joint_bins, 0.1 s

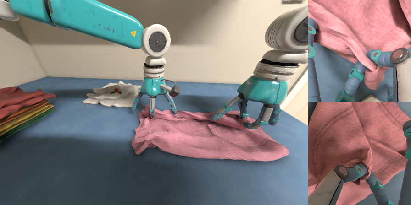R joints 81 62 -94 115 84 -66 -106, 403 -239 56, 1 0 -100, -100 6 -1, 0, tips 0 4 120, 76 0 122, 0 17 120, -80 0 120. L joints 85 20 -89 76 -91 73 -112, 467 21 34, -1 0 -100, -100 7 1, 0, tips 0 21 121, 76 0 122, 0 8 120, -75 0 122. Torso joints 439. Base. Head 3 32. Camera 167 4 253, 85 4 -52, 5 -100 0

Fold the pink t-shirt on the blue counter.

128 128 128 128 128 128 128 0 128 128 128 128 128 128 128 128 128 128 128 128 128 128 128 128 128 128 128 0 128 128 128 128 128 128 128 128 128 128 128 128 128 128 128 128 128 128
